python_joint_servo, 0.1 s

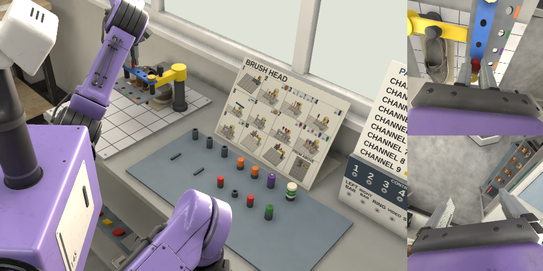R joints 150 52 57 121 -17 -109 93, 380 -188 333, 0 0 -100, 0 100 0, 94. L joints 150 37 -94 75 59 -87 55, 107 765 265, 0 0 -100, -71 -71 0, 19. Torso joints 748. Base. Camera 398 -591 1001, -3 79 -61, 100 3 0
right.servo_j([2.624, 0.910, 0.996, 2.108, -0.301, -1.896, 1.616])
right.gripper.move(0.094)
left.servo_j([2.620, 0.649, -1.639, 1.311, 1.037, -1.511, 0.964])
left.gripper.move(0.019)
torso.move(0.748)
base.move(0.000, 0.000, 0.000)

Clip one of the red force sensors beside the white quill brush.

left.servo_j([2.614, 0.654, -1.631, 1.320, 1.035, -1.492, 0.954])
left.gripper.move(0.001)
